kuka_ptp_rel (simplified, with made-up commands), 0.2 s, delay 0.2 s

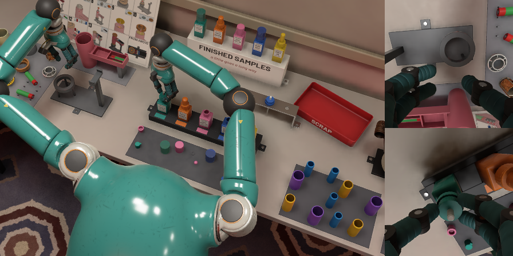R joints 139 19 -75 64 104 -98 -167, 495 137 115, -3 -1 -100, -44 -90 2, 20, tips 0 -19 145, 12 17 146, -12 18 146. L joints 150 108 -96 93 -74 108 97, 456 483 183, 0 0 -100, 17 99 0, 28, tips 0 23 146, 12 -22 147, -12 -22 146. Torso joints 282. Base. Camera -477 -301 1520, 52 18 -84, 35 -94 2

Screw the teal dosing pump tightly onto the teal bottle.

R: PTP_REL {A1 -0.16, A2 0.13, A3 -0.02, A4 0.20, A5 -0.08, A6 0.08, A7 0.02}
R: GRIP(4.7)
L: PTP_REL {A1 -0.02, A2 -0.05, A3 -0.02, A4 -0.06, A5 0.00, A6 -0.02, A7 -0.02}
L: GRIP(28.3)
